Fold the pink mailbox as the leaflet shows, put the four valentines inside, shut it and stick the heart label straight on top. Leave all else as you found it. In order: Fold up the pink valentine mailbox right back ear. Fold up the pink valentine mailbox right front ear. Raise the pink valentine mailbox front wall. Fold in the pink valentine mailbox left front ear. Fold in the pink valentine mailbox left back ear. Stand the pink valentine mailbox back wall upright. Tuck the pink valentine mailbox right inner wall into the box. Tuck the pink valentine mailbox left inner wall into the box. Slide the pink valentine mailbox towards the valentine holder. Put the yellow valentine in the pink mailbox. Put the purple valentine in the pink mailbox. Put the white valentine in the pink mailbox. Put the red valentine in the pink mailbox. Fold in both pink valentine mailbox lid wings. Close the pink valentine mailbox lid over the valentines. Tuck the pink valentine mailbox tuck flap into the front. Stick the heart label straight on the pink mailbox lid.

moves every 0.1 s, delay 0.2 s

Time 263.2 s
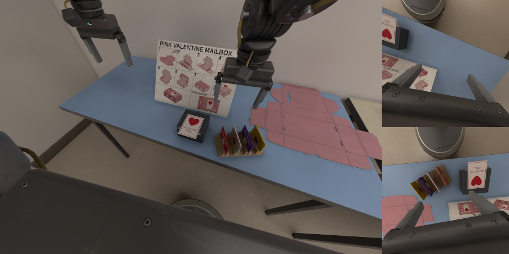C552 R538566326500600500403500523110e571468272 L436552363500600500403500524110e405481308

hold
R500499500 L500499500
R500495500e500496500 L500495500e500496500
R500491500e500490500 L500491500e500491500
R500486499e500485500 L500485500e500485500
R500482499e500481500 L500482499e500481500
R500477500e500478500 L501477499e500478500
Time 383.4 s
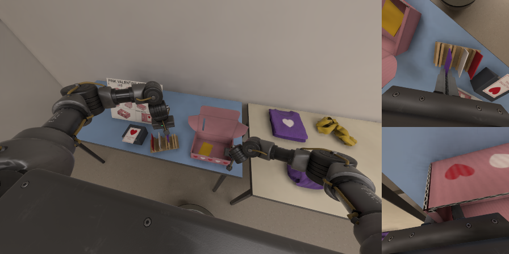C552 R567686343511588546403500523024e613598286 L469651360503599514401505488003e410571337

L552500477504517489500e513504503
L552500476504517488500e513513500
L551500478504517488500e513521497
L553500480504517488500
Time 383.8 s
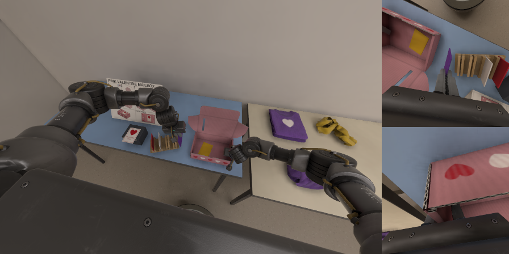C552 R566686343511588546403500523024e613598286 L489650351520597517402519511003e415570339

L554501484504517489500
L555502490504517489500
L555504496505516489500
L546514502504513491500
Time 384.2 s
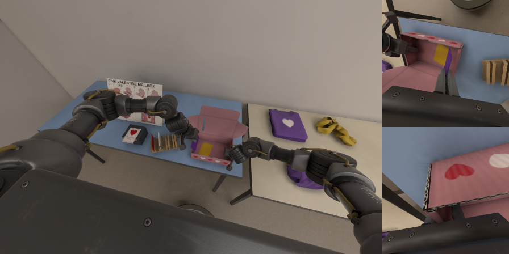C552 R566687343511588546403500523024e613598286 L511651344539591515412532535003e422578338

L536527506503509493500e518521494
L525541509501505496500
L517549509
L509543506
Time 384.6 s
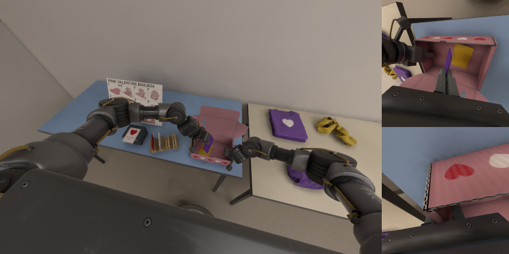C552 R566686343511588546403500523024e613598286 L528658344551585511423539550003e431586337

L502530503
L499516501
hold
hold
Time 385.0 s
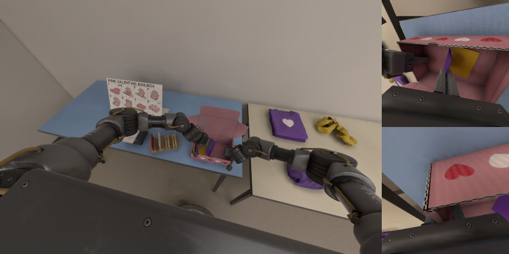C552 R566686343511588546403500523024e613598286 L532673346551585511424540551003e436595333

hold
L499499500500500500527
L499498500
L499498500
L498496500
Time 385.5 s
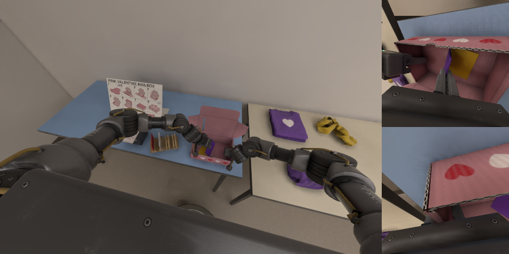C552 R566686343511588546403500523024e613598286 L531673346551585511424540551004e436596332

L493487499
L486475497e483485507
L480466492e476479508
L473464489500499501500
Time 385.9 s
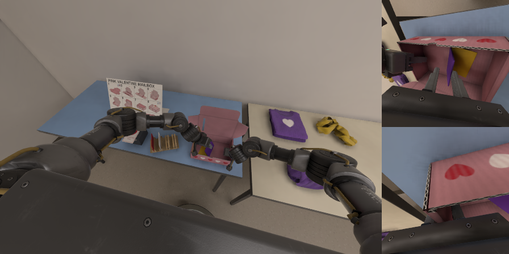C552 R566686343511588546403500523024e613598286 L529670346551585511423540551030e434595333

L461475496498493505500
L449489506496487508500
L443498513495484510500
L442502515495484511500e476483501
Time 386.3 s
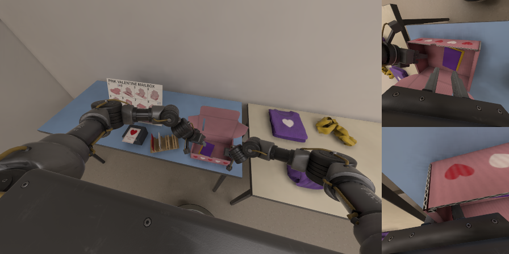C552 R566687343511588546403500523024e613598286 L517658344547587513419537545030e424587335

L442503515496483512500e479483501
L442502515496483512500e480484500
L441502515496483512500e480486498
L441502515495483511500e481485498
